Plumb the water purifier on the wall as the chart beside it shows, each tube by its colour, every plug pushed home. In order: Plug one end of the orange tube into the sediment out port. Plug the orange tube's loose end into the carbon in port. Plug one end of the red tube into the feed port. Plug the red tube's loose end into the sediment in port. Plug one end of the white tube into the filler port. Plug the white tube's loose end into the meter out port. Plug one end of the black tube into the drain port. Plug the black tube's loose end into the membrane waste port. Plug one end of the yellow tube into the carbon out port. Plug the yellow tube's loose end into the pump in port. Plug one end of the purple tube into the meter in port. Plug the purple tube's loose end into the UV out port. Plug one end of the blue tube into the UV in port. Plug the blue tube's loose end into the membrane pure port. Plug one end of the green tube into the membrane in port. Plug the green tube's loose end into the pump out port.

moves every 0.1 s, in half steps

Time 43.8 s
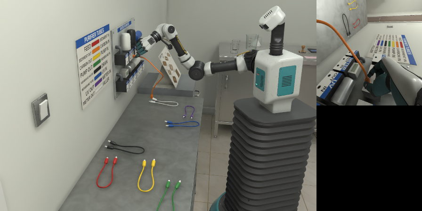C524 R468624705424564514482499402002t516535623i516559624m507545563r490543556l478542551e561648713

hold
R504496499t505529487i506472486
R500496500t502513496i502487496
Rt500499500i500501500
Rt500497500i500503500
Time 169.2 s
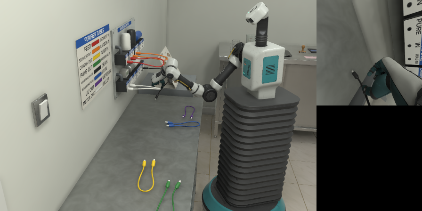C524 R500692754513583554401510507016t515525624i515569625m506544574r490541566l479539559e582692731

R492514498506558518500
R491510494511554523500
R492506490514548526500
R491502487514542526500
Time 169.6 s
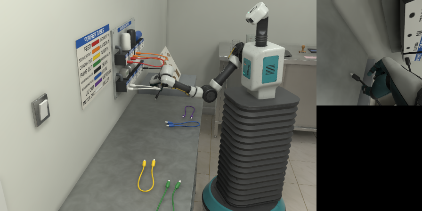C524 R499695754521583552411494544016t515525624i515569625m506544574r490541566l479539559e581691725

R491498485514534524500
R499500489512524518500
R507504496509516513500
hold
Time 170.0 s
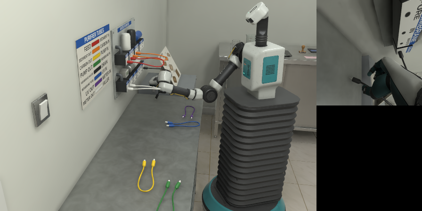C524 R498695752520581555423478560016t515525624i515569625m506544574r490541566l479539559e581690721

R504498499501502502500
R502496499
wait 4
R502498500
hold
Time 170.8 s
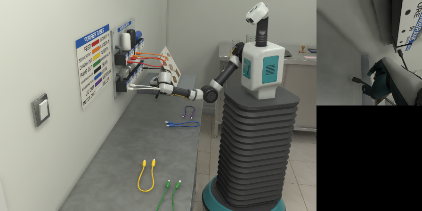C524 R498696752519581555424477560016t515525624i515569625m506544574r490541566l479539559e581690721

hold
hold
R499516504502502500500
R496536509504502499500
R498546516504502499500
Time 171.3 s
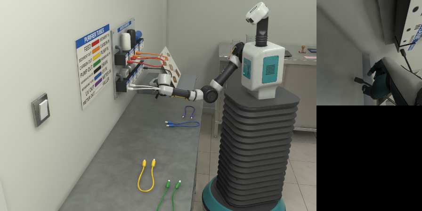C524 R497700753520580556424476561016t515525624i515569625m506544574r490541566l479539559e581690722

R501538519504502501500
R506530518
R507520514
R504508507
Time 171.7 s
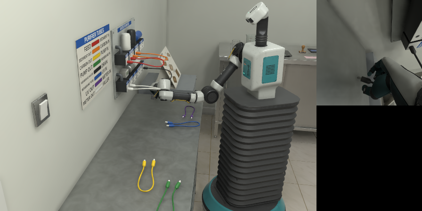C524 R498707757520579557425475561016t515525624i515569625m506544574r490541566l479539559e583692725

hold
hold
R503496497t500502500i500498501
Rt500508498i500494499m500500499r500500499
R503496497t500504500i500497500m499500500r500499500
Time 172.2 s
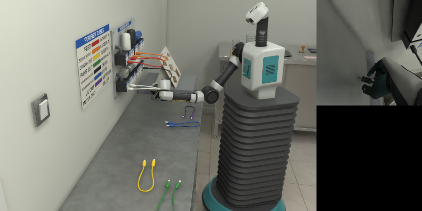C524 R498708757520579557425475561012t516528624i515566625m506544574r490541566l479539559e584693725

Rt500509498i501491498m500500499r500500499
Rt502521493i504479493m500500497r500500497l500500498
Rt500504499i500496499m500500501r501500500l500499500
Rt501511497i501490497m500500498r500500498l500500498
